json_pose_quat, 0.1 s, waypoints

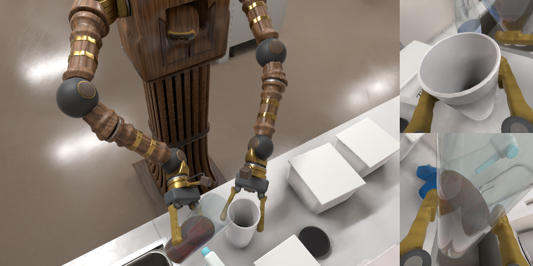R 663 -270 143, 96 -24 -18, -9 -81 58, 82. L 681 -132 115, 63 -68 -38, -73 -68 1, 84. Camera 922 -396 915, -54 31 -78, 49 87 0
{"right": {"position": [0.663, -0.270, 0.143], "rotation": [0.270, 0.753, 0.148, 0.581], "gripper": 0.082}, "left": {"position": [0.681, -0.132, 0.115], "rotation": [0.224, 0.762, -0.330, 0.510], "gripper": 0.084}}

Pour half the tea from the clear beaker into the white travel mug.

{"right": {"position": [0.664, -0.264, 0.158], "rotation": [0.366, 0.721, 0.224, 0.544], "gripper": 0.055}, "left": {"position": [0.681, -0.131, 0.114], "rotation": [0.224, 0.763, -0.330, 0.509], "gripper": 0.055}}
